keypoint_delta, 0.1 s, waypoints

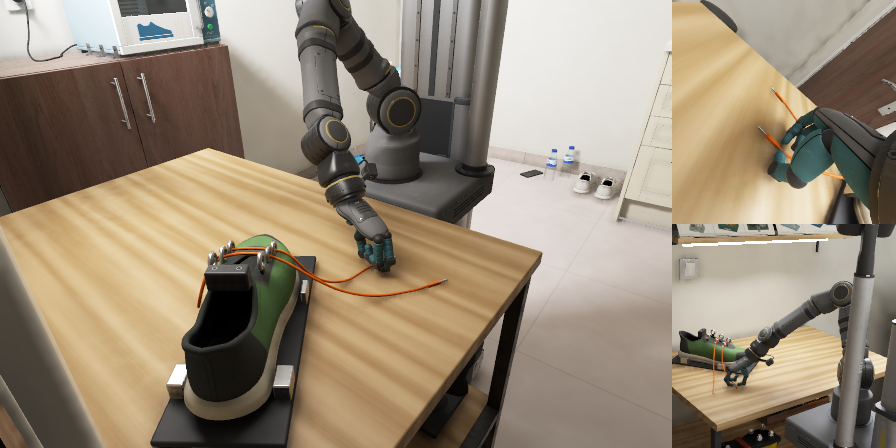R 46 395 564, 4 100 -8, 49 -9 -87, 5, tips 14 27 89, 15 52 92, 5 36 62. Base. Camera 1193, -2 48 87, 100 4 0

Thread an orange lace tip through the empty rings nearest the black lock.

R500502500503499496498500504t500503501i500495500m500500498 B500500501
